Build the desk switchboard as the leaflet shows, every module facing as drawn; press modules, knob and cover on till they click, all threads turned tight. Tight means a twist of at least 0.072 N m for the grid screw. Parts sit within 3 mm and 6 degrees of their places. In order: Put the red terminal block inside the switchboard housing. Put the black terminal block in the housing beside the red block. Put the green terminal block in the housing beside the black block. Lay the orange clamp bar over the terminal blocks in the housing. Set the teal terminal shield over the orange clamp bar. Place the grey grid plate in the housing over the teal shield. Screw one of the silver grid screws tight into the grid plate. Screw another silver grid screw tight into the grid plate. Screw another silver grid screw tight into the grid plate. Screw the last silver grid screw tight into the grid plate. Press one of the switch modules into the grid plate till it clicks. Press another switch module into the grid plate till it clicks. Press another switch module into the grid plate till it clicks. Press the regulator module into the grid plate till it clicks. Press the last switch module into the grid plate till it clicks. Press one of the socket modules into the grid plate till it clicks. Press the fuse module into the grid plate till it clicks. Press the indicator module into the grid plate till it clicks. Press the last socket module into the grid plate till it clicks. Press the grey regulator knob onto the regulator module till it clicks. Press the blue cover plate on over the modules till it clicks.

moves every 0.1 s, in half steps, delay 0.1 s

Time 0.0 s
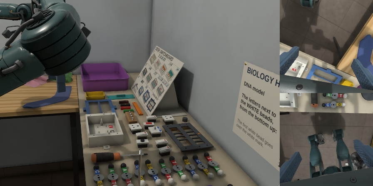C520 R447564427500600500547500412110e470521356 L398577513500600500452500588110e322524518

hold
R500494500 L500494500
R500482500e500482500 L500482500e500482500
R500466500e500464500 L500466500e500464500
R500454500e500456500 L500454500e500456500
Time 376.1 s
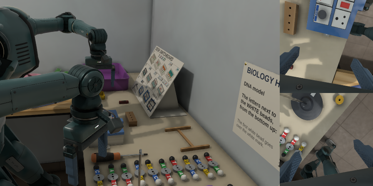C520 R475601383500600500459500409110e419543333 L461601531500600500403500474108e413540588

hold
hold
hold
hold
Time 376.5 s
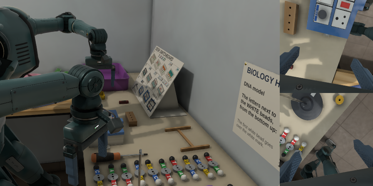C520 R475601383500600500459500409110e419543333 L461601531499600500403500474108e413540588

hold
hold
hold
hold
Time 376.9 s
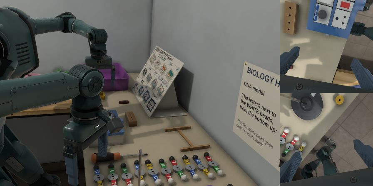C520 R475601383500600500459500409110e419543333 L461601531499600500403500474108e413540588

done
